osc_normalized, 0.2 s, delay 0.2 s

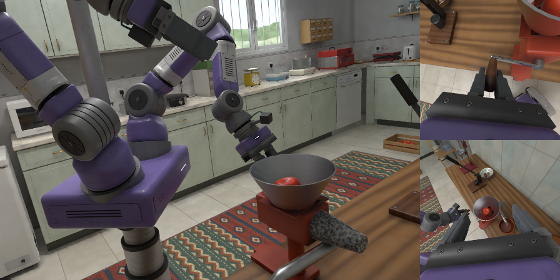R 342 -266 512, 75 20 -63, 29 -96 3, 94. L 448 -29 185, 55 -22 -81, -68 -68 -28, 24. Camera 447 -776 504, -21 94 -27, 97 18 -13

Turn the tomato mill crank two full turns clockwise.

[0.000, 0.000, 0.000, 0.000, 0.000, 0.000, -1.00, -0.141, -0.138, 0.129, -0.057, 0.055, -0.003, 0.63]
